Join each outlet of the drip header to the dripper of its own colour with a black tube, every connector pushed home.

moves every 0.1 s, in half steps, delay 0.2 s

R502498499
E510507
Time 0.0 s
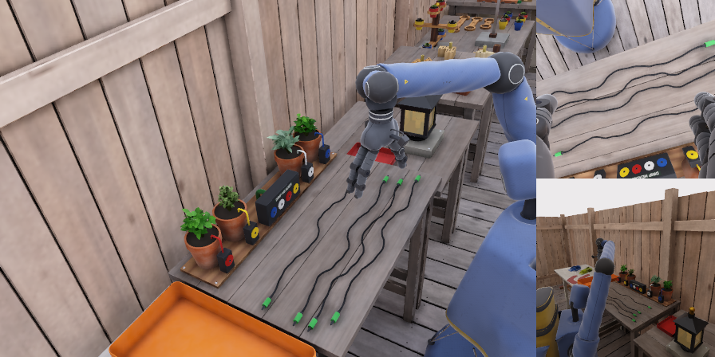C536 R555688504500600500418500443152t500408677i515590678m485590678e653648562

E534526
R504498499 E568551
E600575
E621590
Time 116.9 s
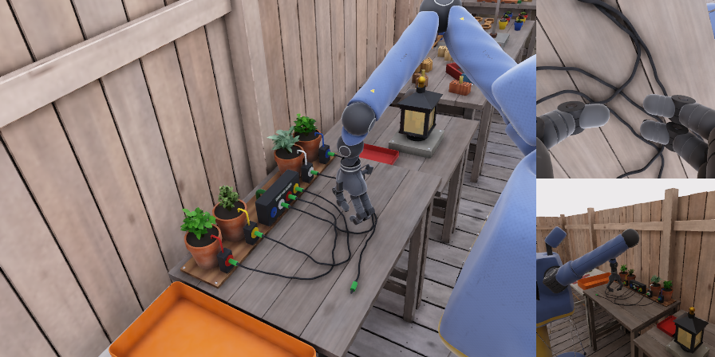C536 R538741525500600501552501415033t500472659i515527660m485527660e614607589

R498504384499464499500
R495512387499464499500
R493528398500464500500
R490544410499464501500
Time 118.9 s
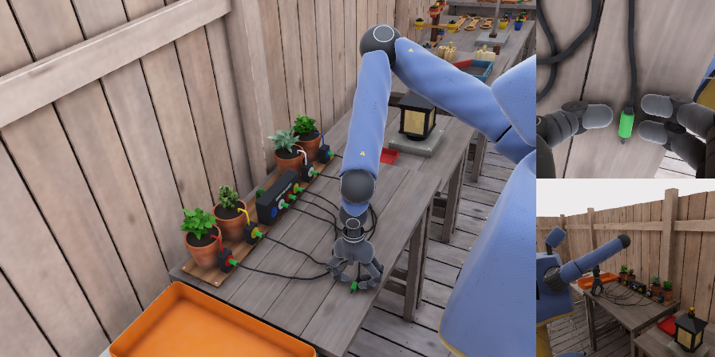C536 R532763476500600501594500467026t500476657i515524659m485524659e566617561

Ri500503502
Rt500491504i500505503
Rt500495503i500504503m500505503
Rt500503502i500498502m500498502
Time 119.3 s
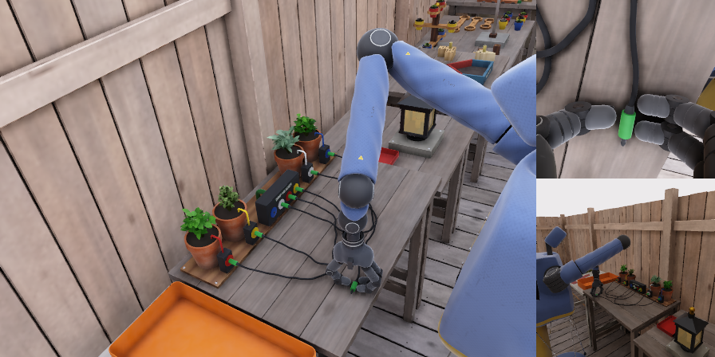C536 R532765475500600500595500468022t500477657i515522658m485522658e564620560

Rt500505501i500497501m500497501
Rt500505501i500496501m500496501
Rt500504500i500495500m500495500
hold
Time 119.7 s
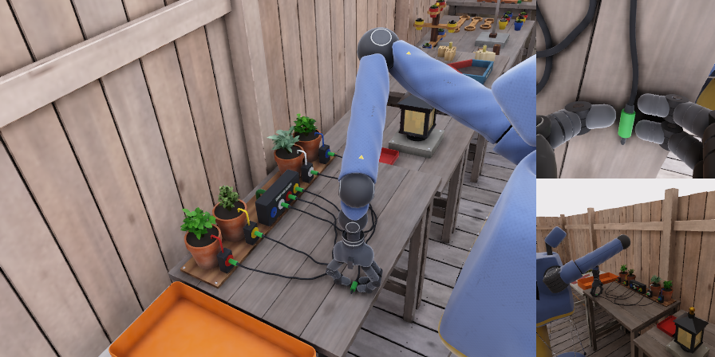C536 R532765475500600500595500468019t500479658i515521660m485521660e564619560

Rt500502501i500496501m500496501
Rt500502501i500496501m500496501
Rt500503501i500496501m500496501
Rt500498500i500495500m500500501
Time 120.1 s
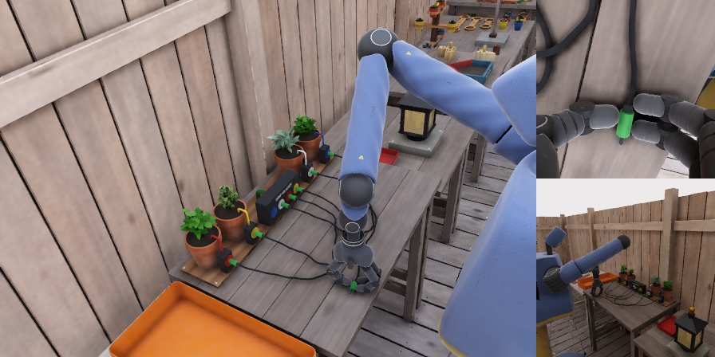C536 R532765475500600500595500468012t500482658i515516660m485517660e564619560

Ri500495500m500501500
Ri500495500
Ri500495500
Ri500495500
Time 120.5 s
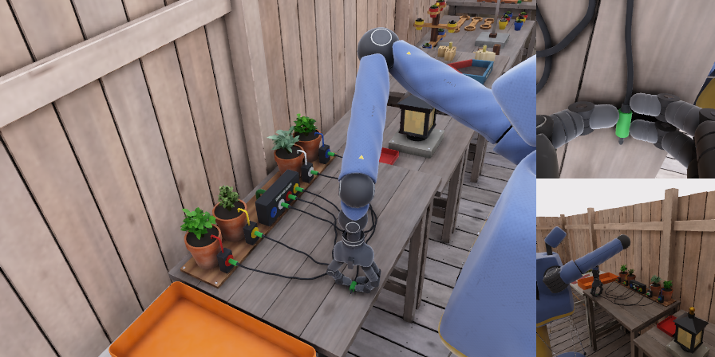C536 R532765475500600500595500468010t500481658i515513660m485515660e564619560

Ri500495500
hold
Ri500500501
Rt500511496i500493496m500493497
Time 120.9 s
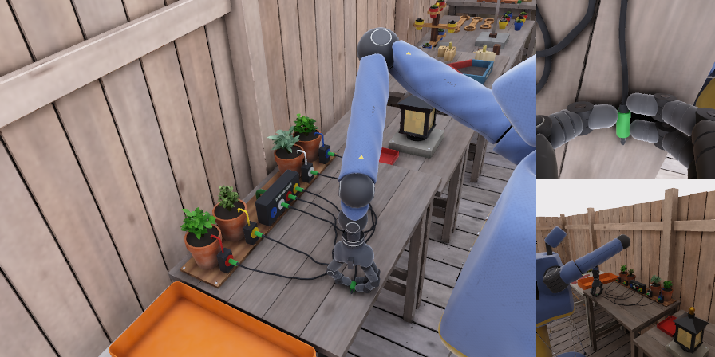C536 R532765475500600500595500467010t500480658i515510660m485516660e564619560

Rt500520489i500485491m500485492
R500502497t500527482i500479486m500478487
R500492497
R499482499i500478487
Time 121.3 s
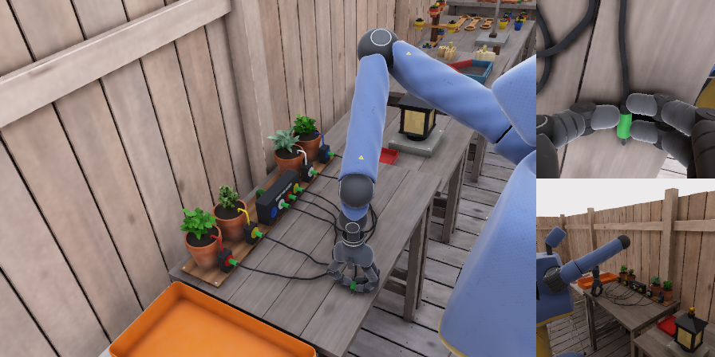C536 R532765475500600500595500468006t500484657i515510659m485514659e564620560

R499470499500506503500m500479488e517478505
R501462499500514503500t500524483i500477486e520472502
R499454501501522501500m500478488
R493448507501530501500
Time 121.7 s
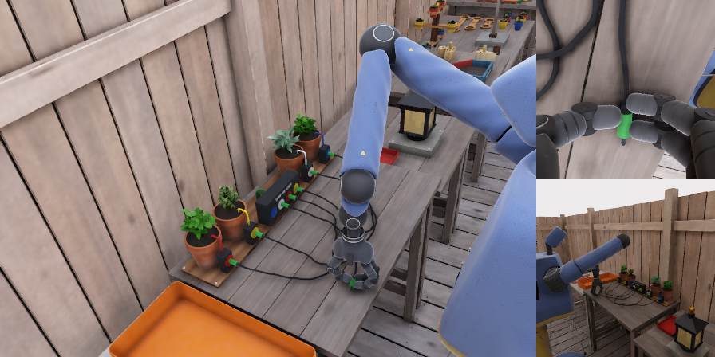C536 R532761476499600500594501465005t500485657i515509660m485514659e566617560

R487444520503538503500
R480446533503540503500
R471458547503538503500e539478522
R466474558503538503500t500525482i500477485m500478486e535488524
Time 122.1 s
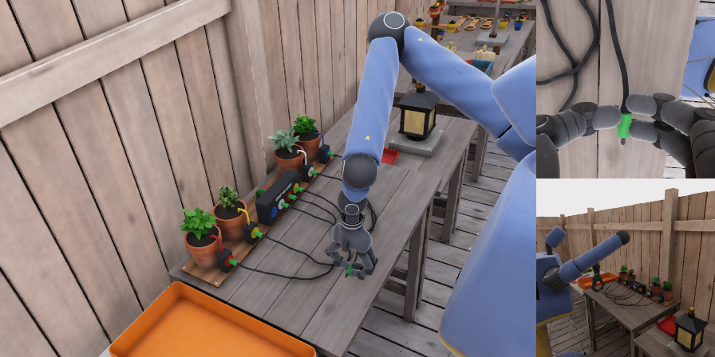C536 R530750479497600502582503443004t500485657i515509660m485514660e571610562

R460486564503540503500e528498526
R460492564503538503500e521506522
R459496565506538503500e515510519
R460498567506538503500e512510516
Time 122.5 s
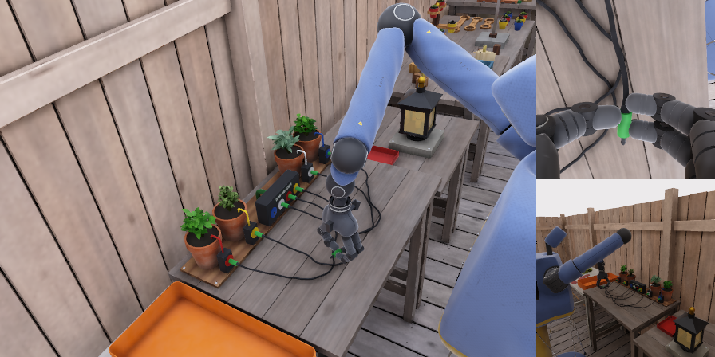C536 R522745492496600504563505422004t500485657i515509660m485514660e579606566

R460498567506540503500e509510517
R462498563506538503500e505510513
R460500564506538503500e502512510
R459498565506540503500e500514508
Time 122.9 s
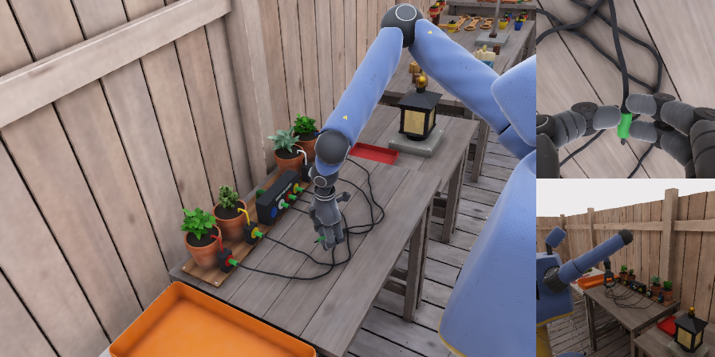C536 R514744507497600508538508408004t500485657i515509660m485514660e582608570

R459498565506540503500e499514507
R459500565506538500500e493516505
R459502563506538500500e487518502
R457504558507538501500e484518499
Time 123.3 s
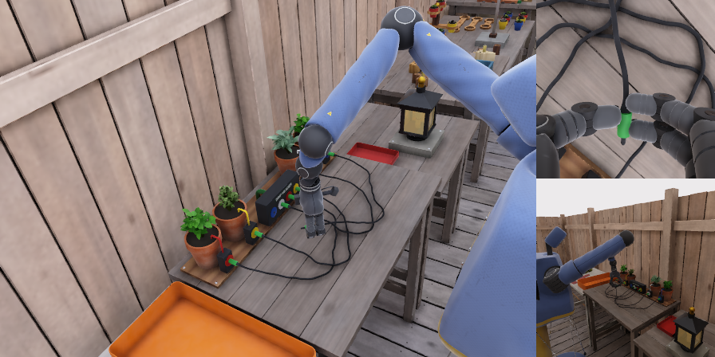C536 R505745522499599512509512401004t500485657i515509660m485514660e582610572

R457510556507540501500e477524495
R457516547506538500500e471530493
R461518537506538500500e467532492
R464518530506538500500e467532489
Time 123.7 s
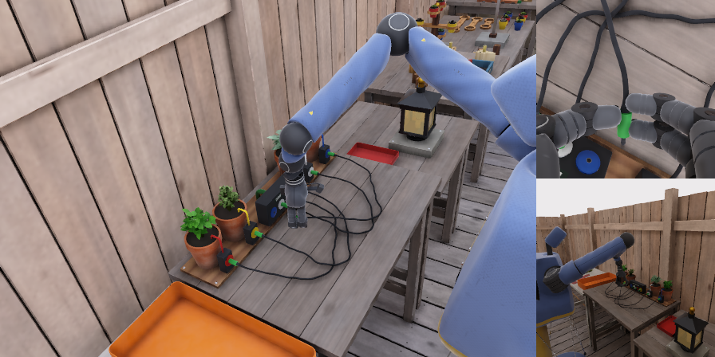C536 R496747535503599514481515403004t500485657i515509660m485514660e579614572

R471518522506538500500e467528486
R478518515504534498500e468516479
R481510509503526500500e473500476
R487506505503516500500t500524483i500478486m500479487e479498478
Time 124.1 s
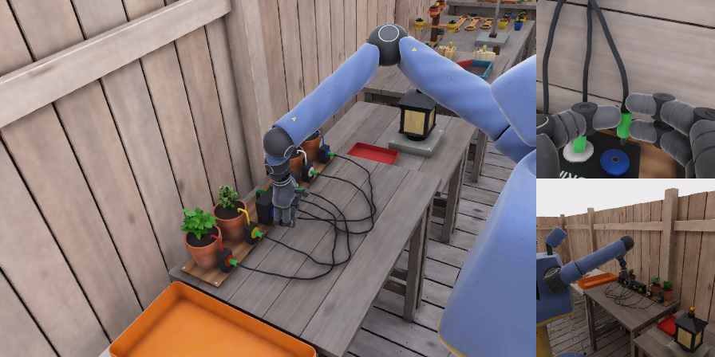C536 R489751542509598516455518413004t500485657i515509660m485514660e573620569

R493502502t500522486i500480488m500481489e488500486
Rt500519488i500483490m500484491
R500498497501500501500
Rt500519488
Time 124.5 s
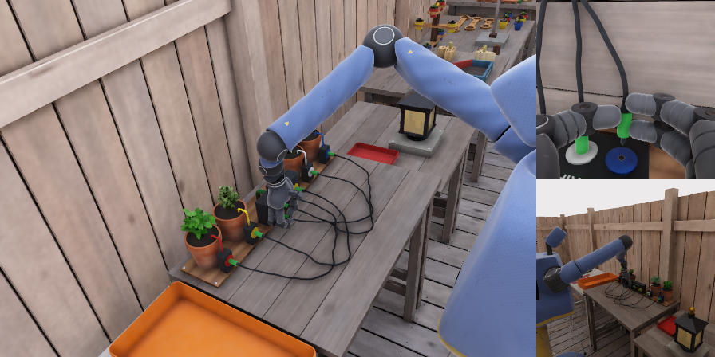C536 R487753543511598516446519418005t500484658i515509660m485514660e569619565

R500498497
hold
R494494500497502497500
R490492502497502494500
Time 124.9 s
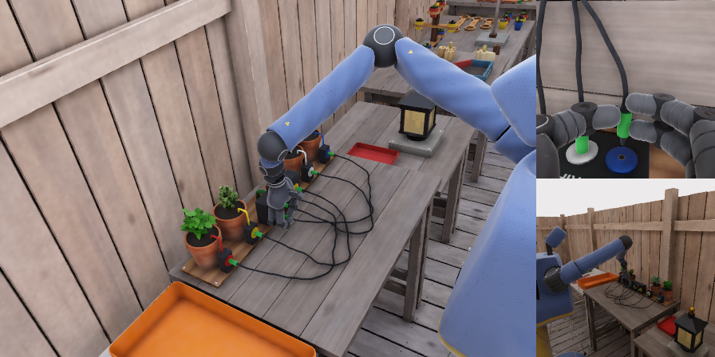C536 R487753543510598516446519418005t500484658i515509660m485514660e569619565

R486494506497502494500
R485496508
R488496508
R489496506
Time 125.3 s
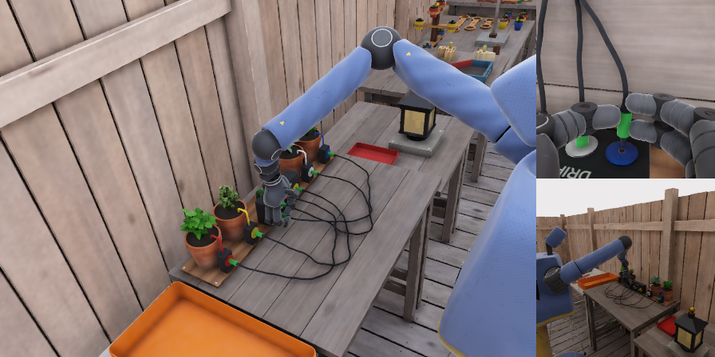C536 R484752544513598514445519418005t500484658i515509660m485514660e567620564

R490498505
R490498502
Rt500521487i500482489m500482490
Rt500523485i500479488m500480489
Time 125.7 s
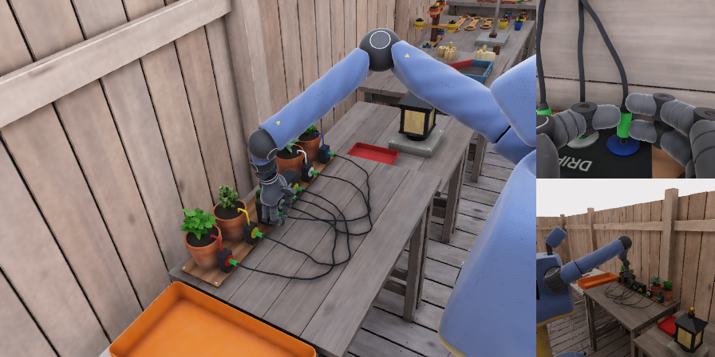C536 R482752546514598514445519418005t500484658i515509660m485514660e566621563

Rt500525482i500478486m500478487
Rt500526481i500477485m500477486
Ri500476484
R490496505
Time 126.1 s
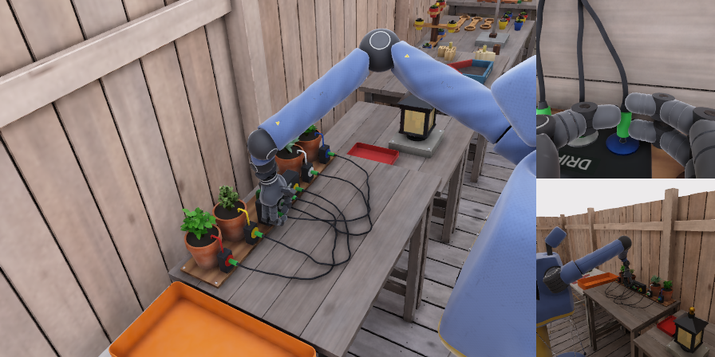C536 R482752546513598514445519418004t500484658i515509660m485513660e566621563

R485496511
R481496512
R478494512
R479496514501492501500
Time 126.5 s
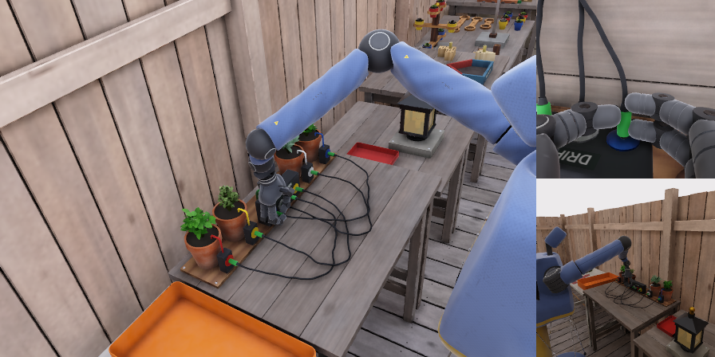C536 R481752547514598514445519418004t500484658i515508660m485513660e565622562

R484498512501486501500
hold
R484496512500498500500
hold
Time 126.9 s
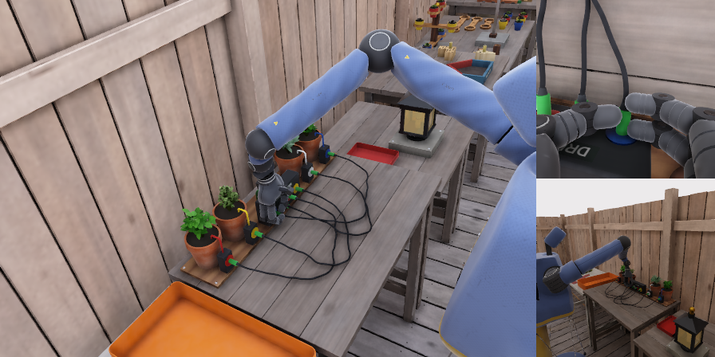C536 R480752548512598515450519415003t500484658i515509660m485512660e564622561

hold
R493496505
R503496500e503494500
R506496497t500527480
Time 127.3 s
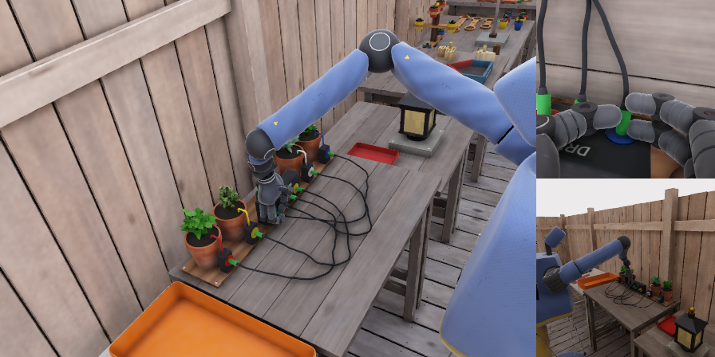C536 R480752548512598515450519415003t500484658i515509660m485512660e564622561

R507496495
hold
Rt500525483i500478486m500479487
Rt500527480i500476484m500477485
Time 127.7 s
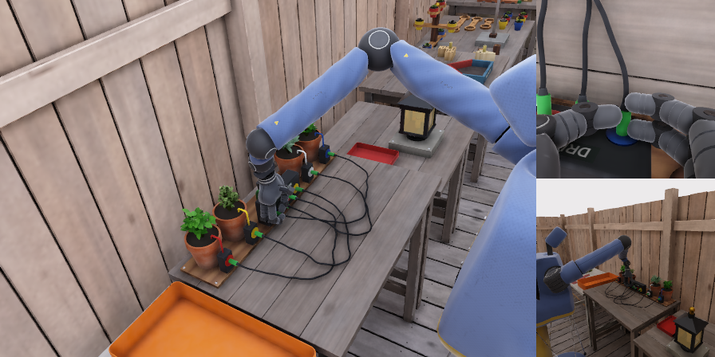C536 R480752548512598515451519415003t500485658i515509661m485512660e565620562

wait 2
R501498496t500524483i500479486m500480487
Rt500511491i500494493m500493493
R500496497t500494500i500511499m500508499
Rt500487500i500518499m500514500
Rt500485501i500518500m500515501
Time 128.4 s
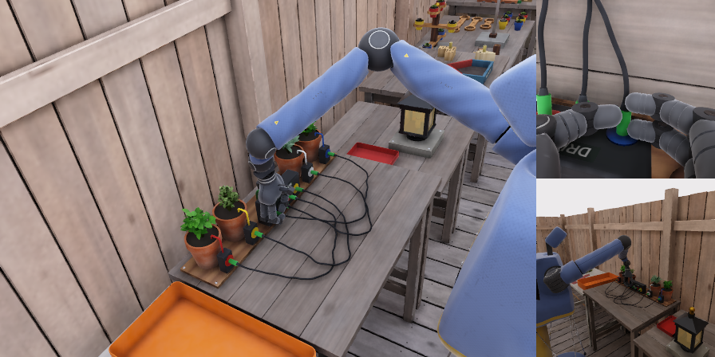C536 R480752548512598515451519415004t500485658i515510660m485513660e565620562

Rt500489501i500512501m500512501
Rt500497500i500504500m500504500
hold
R501500496i500499500m500498500
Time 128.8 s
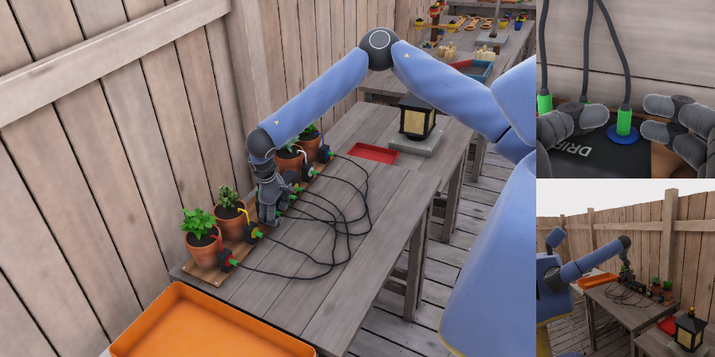C536 R480752548512598515451519415035t500471659i515527660m485528660e565620562

Rt500501500
hold
hold
R501484499t500495500i500504500m500504500
R504468496t500492500i500508500m500508500
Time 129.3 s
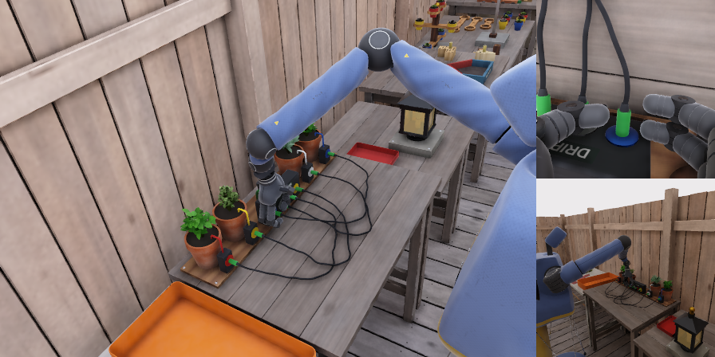C536 R480752547512598515451519415033t500472658i515527660m485527660e565620562

R512450490
R522440482499500501500
R538432473494500503500e543458518
R554432465492502506500e561458531
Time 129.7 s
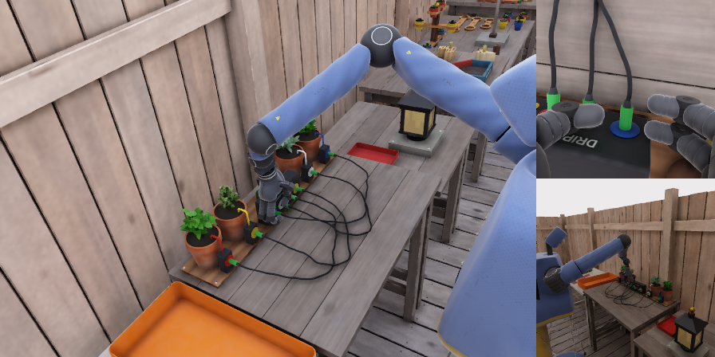C536 R481746547512598515451519415045t500465659i515533660m485533660e567617562

R562438459489504509500e573468545
R565448459486504509500e579480553
R558456464486504509500
R548466468488504508500
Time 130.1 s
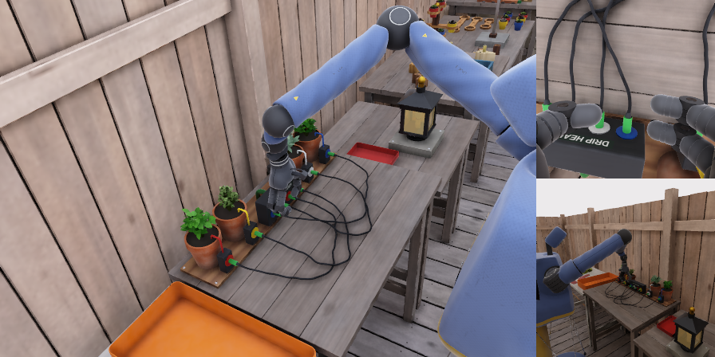C536 R491733540507599510449512415048t500464658i515535660m485535660e581607568

R534476474489504506500
R523482481
R512490490
R503496494497500500500
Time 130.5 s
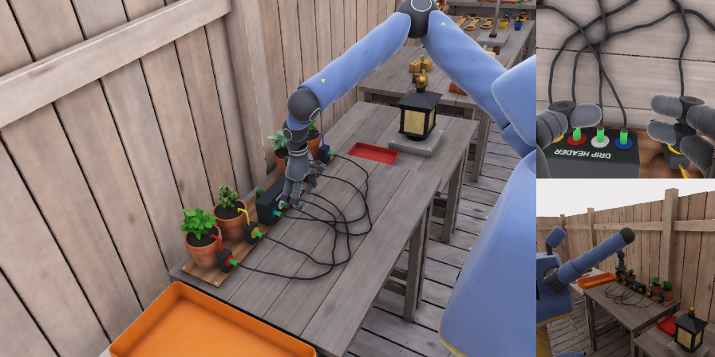C536 R502726534500600502446502416048t500464658i515535660m485535660e595605578

hold
R500498497500500500500
hold
hold
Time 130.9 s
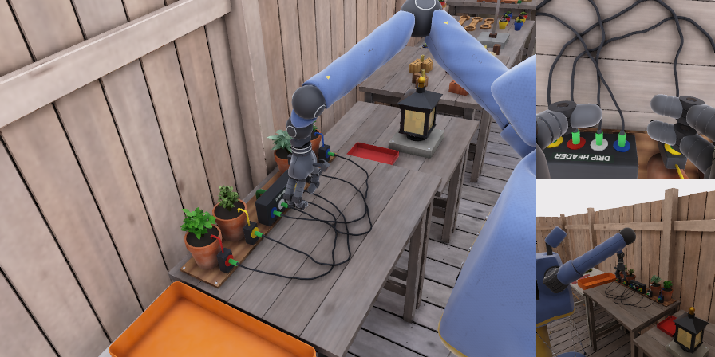C536 R503725533500600500446500416048t500464658i515535660m485535660e597605579

hold
hold
hold
hold
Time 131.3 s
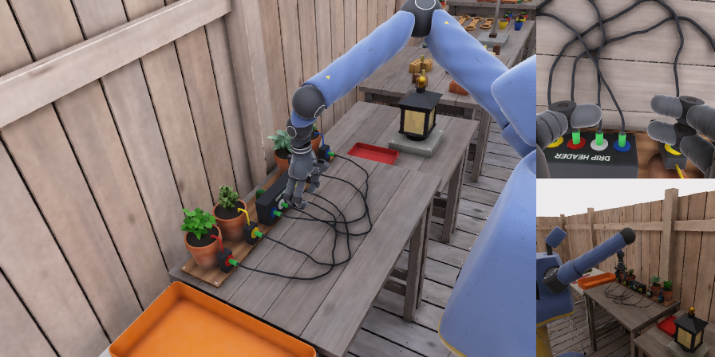C536 R503724533500600500446500416048t500464658i515535660m485535660e597605579

hold
hold
hold
hold
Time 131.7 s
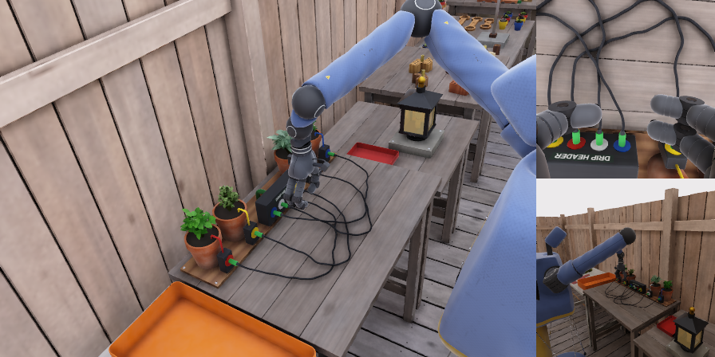C536 R503725533500600500446500416048t500464658i515535660m485535660e597605579

hold
hold
hold
hold
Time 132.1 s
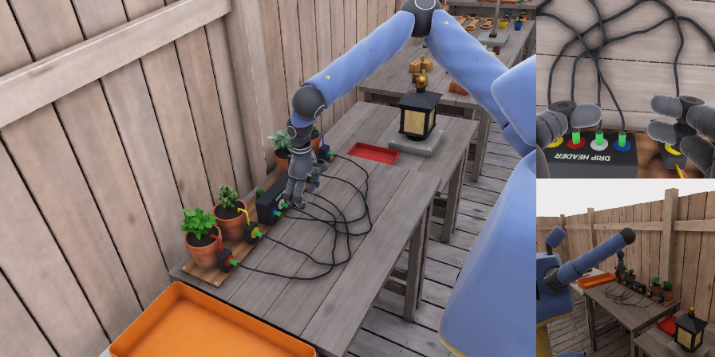C536 R503725533500600500446500416048t500464658i515535660m485535660e597605579

done
